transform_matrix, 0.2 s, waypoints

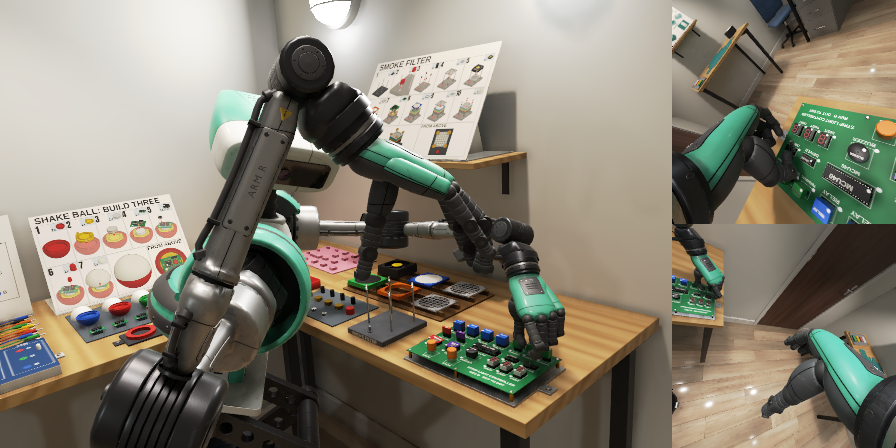R 299 -434 327, 0 -1 -100, 100 0 0, 96, tips 15 -12 123, 21 106 124, 4 106 125, -13 107 122, -28 104 102. L 547 -141 46, 0 -4 -100, 5 100 -4, 15, tips 18 -26 106, 17 -68 108, 6 -44 74, -10 -40 66, -21 -39 59. Base. Camera 190 -928 486, 5 98 -21, 99 -7 -9
right matrix: 0.000 1.000 0.000 0.299 1.000 0.000 -0.011 -0.434 -0.011 0.000 -1.000 0.327; gripper: 0.096; thumb: 0.015 -0.012 0.123; index: 0.021 0.106 0.124; middle: 0.004 0.106 0.125; ring: -0.013 0.107 0.122; little: -0.028 0.104 0.102
left matrix: -0.999 0.051 0.001 0.547 0.050 0.998 -0.037 -0.141 -0.003 -0.037 -0.999 0.046; gripper: 0.015; thumb: 0.018 -0.026 0.106; index: 0.017 -0.068 0.108; middle: 0.006 -0.044 0.074; ring: -0.010 -0.040 0.066; little: -0.021 -0.039 0.059
base: 0.000 0.000 0.000

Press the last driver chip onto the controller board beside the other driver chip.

right matrix: 0.000 1.000 0.000 0.300 1.000 0.000 0.000 -0.434 0.000 0.000 -1.000 0.326
left matrix: -0.993 0.120 -0.002 0.546 0.120 0.992 -0.037 -0.141 -0.003 -0.037 -0.999 0.042; middle: 0.006 -0.043 0.074
